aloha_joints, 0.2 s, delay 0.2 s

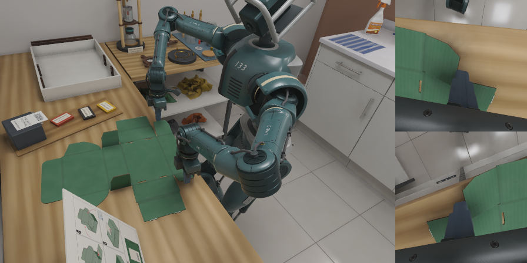R joints 103 36 -123 117 88 -63 68, 380 -143 866, 0 0 -100, -18 98 0, 0. L joints 99 61 -121 133 77 -70 84, 313 226 867, 0 0 -100, -18 98 0, 0. Torso joints 390. Base. Camera 453 849 1614, -19 -75 -64, -98 19 7
[1.728, 1.057, -2.112, 2.329, 1.342, -1.228, 1.471, 0.00, 1.798, 0.634, -2.151, 2.039, 1.541, -1.095, 1.181, 0.00, 0.390, 0.000, 0.000, 0.000]

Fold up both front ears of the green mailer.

[1.736, 1.073, -2.099, 2.338, 1.356, -1.233, 1.457, 0.00, 1.819, 0.639, -2.156, 2.046, 1.562, -1.087, 1.171, 0.01, 0.389, 0.000, 0.000, 0.000]
